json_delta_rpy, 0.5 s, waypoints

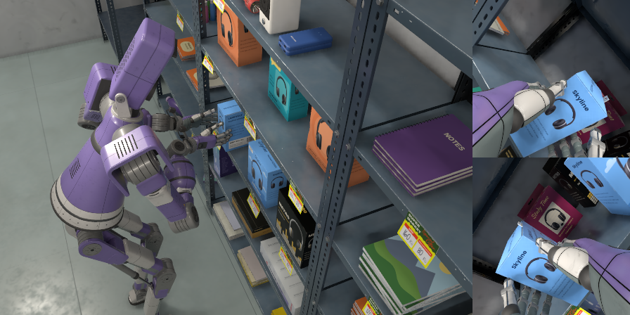R 421 190 128, 48 87 -14, 83 -50 -24, 29, tips 68 88 87, 32 127 111, 5 136 117, -21 129 112. L 434 179 126, 66 -72 -19, -70 -69 20, 29, tips 69 -88 86, 32 -126 112, 6 -138 117, -21 -128 113. Base. Camera -59 -1254 1467, 27 65 -71, 92 -38 0

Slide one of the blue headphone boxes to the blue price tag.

{"right": {"position": {"x": 0.3, "y": -9.9, "z": 0.2}, "rotation": {"roll": -0.2, "pitch": 0.1, "yaw": -0.4}, "grip": 0.34, "thumb": {"thumb_x": 0.2, "thumb_y": -0.2, "thumb_z": 0.1}, "index": {"index_x": 0.9, "index_y": 3.3, "index_z": -2.5}, "middle": {"middle_x": 0.0, "middle_y": 3.5, "middle_z": -2.8}, "ring": {"ring_x": 0.3, "ring_y": 2.8, "ring_z": -2.4}}, "left": {"position": {"x": 1.4, "y": 9.2, "z": 0.0}, "rotation": {"roll": 0.0, "pitch": 0.0, "yaw": 0.5}, "grip": 0.34, "thumb": {"thumb_x": 0.3, "thumb_y": 0.1, "thumb_z": 0.0}, "index": {"index_x": 0.1, "index_y": -4.3, "index_z": -3.0}, "middle": {"middle_x": 0.0, "middle_y": -2.0, "middle_z": -2.0}, "ring": {"ring_x": 0.1, "ring_y": -4.1, "ring_z": -2.4}}}
